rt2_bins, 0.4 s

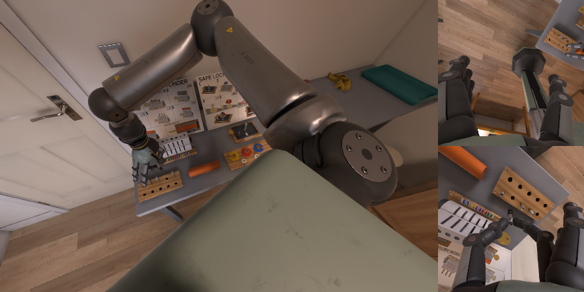R 479 -37 159, 1 -1 -100, -31 95 -1, 5, tips 0 -13 144, 23 88 140, 0 10 146, -23 90 139. L 454 323 430, 0 0 -100, 0 -100 0, 126, tips 0 76 145, 23 -74 147, 0 -74 147, -23 -74 147. Base. Head -41 56. Camera 108 -45 689, 42 -37 -83, -66 -75 0

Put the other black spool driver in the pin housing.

0 163 81 154 130 129 131 255 128 128 128 128 122 131 128 128 128 128 123 131 128 128 128 128 128 128 0 128 128 128 128 128 128 128 128 128 128 128 128 128 128 128 128 128
